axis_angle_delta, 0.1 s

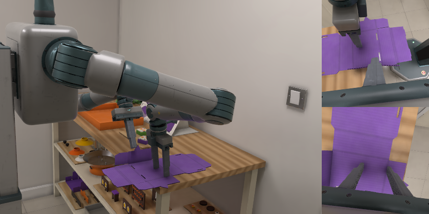R 492 -55 880, 14 0 -99, -1 -100 0, 70. L 431 79 948, -1 -50 -86, -100 3 0, 0. Base. Camera -224 -1116 1482, 53 81 -25, 84 -53 6

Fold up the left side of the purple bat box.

right position: -0.6 -2.3 3.3; rotation: 0.99 0.14 0.04 5.5; gripper: 6.1
left position: 1.8 -2.0 2.4; rotation: 0.96 0.00 -0.28 1.8; gripper: 1.8
base: 0.0 0.0 0.0
